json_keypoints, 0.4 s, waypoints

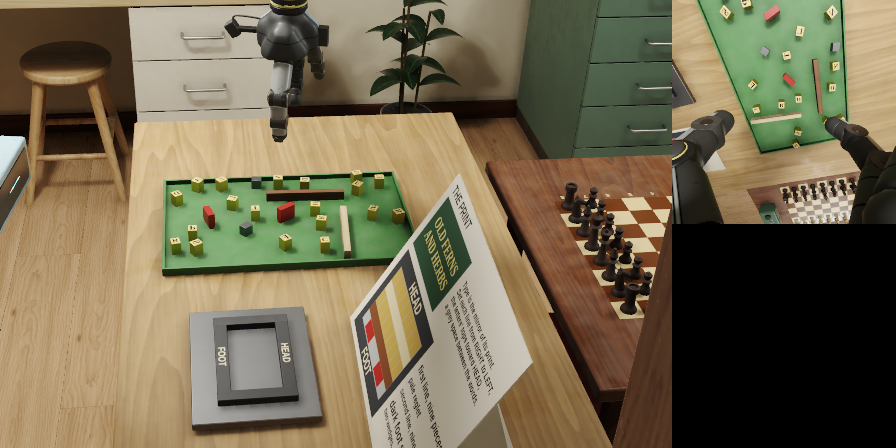R 593 317 235, 0 0 -100, 13 99 0, 103, tips 0 -69 176, 30 124 157, 0 58 178, -30 124 157. Camera 698 -1245 1030, -1 84 -55, 100 3 3
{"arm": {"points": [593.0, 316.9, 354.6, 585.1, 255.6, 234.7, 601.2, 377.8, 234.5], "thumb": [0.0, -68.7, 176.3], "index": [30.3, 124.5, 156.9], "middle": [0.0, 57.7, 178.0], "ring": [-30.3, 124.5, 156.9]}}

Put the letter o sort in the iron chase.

{"arm": {"points": [609.5, 337.3, 333.6, 598.0, 294.3, 213.0, 622.6, 383.2, 214.2], "thumb": [0.0, -54.7, 176.0], "index": [30.3, 124.2, 157.3], "middle": [0.0, 38.9, 167.2], "ring": [-30.3, 124.2, 157.3]}}
